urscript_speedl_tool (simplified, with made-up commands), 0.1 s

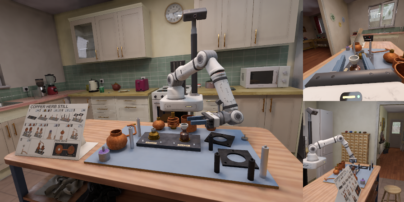R 184 269 742, -100 -2 -7, -7 0 100, 51. Base. Camera 402, -1 20 98, 100 7 0

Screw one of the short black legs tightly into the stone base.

speedl(in_tool([0.004, 0.003, -0.001, 0.00, 0.00, 0.00]), a=5)
rq_move(137)
set_base([0.000, 0.000, 0.00])
